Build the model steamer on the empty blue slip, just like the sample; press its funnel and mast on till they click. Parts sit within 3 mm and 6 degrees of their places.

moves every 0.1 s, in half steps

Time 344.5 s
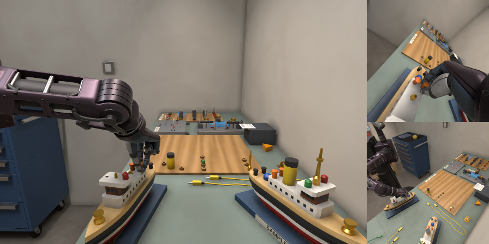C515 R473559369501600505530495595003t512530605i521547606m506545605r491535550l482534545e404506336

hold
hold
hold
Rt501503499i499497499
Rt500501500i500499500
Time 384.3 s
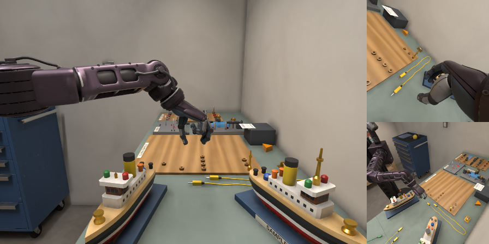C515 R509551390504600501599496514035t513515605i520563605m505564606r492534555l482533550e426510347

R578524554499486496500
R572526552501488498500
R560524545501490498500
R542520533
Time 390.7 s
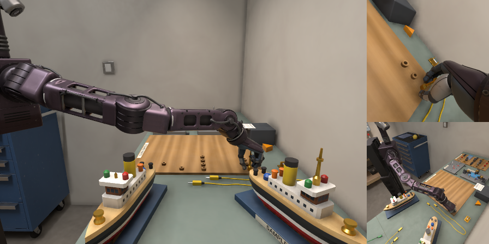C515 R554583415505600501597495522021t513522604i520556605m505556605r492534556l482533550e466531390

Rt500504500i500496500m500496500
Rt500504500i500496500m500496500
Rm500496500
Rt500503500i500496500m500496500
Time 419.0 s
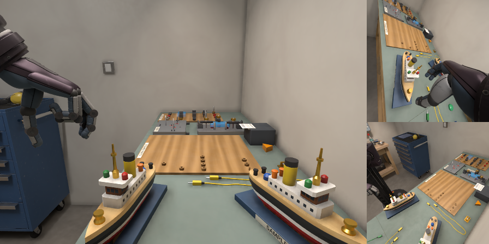C515 R452526330500600500579500562051t512507605i520571605m505571605r491534555l482533550e371479297

done
